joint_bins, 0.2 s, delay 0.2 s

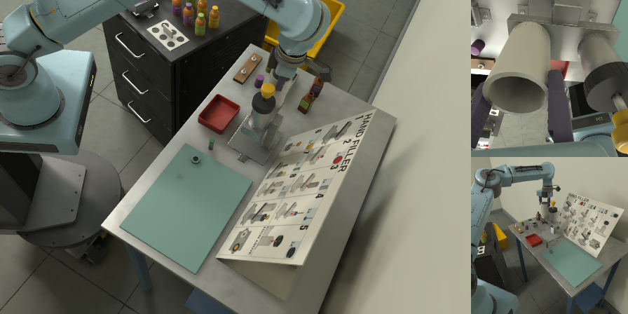R joints -24 59 -69 62 19 107 127, 691 -33 1033, 0 0 -100, -21 -98 0, 55. Torso joints 501. Base. Camera 480 -621 1689, 13 50 -86, 99 -2 14

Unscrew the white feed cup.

139 125 155 113 110 126 59 156 128 128 128 128
